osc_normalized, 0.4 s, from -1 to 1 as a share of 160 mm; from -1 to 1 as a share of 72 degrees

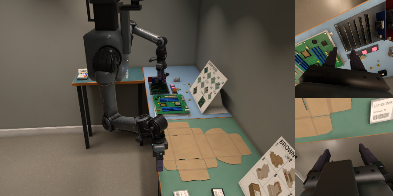R 313 -448 97, 0 0 -100, 24 -97 0, 94. L 273 512 153, 0 0 -100, 38 92 0, 42. Base. Camera 372 -1369 897, -10 89 -45, 99 11 -1

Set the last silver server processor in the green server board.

[0.000, 0.000, 0.000, 0.000, 0.000, 0.000, -1.00, 0.060, 0.042, -0.047, 0.000, 0.000, -0.014, 0.11, 0.000, 0.000, 0.000]
